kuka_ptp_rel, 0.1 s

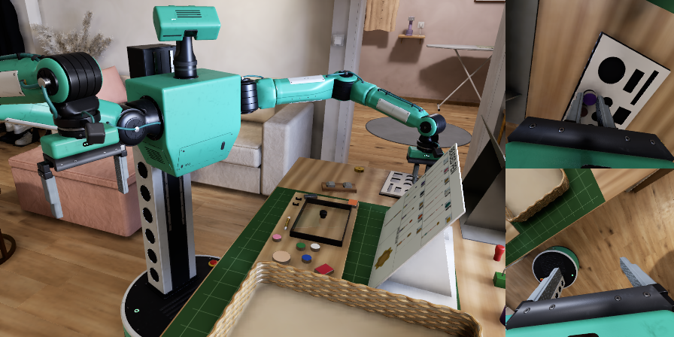R joints 1 112 13 102 115 -98 17, 445 -531 305, 0 0 -100, 0 -100 0, 110. L joints 98 57 -112 67 101 -78 -53, 663 545 35, -1 0 -100, -87 -49 1, 25. Torso joints 536. Base. Camera 1054 -788 624, -61 68 -40, 74 67 1

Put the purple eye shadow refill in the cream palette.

L: PTP_REL {A1 -0.23, A2 -0.03, A3 0.03, A4 -0.15, A5 -0.01, A6 0.17, A7 -0.11}
L: GRIP(19.2)
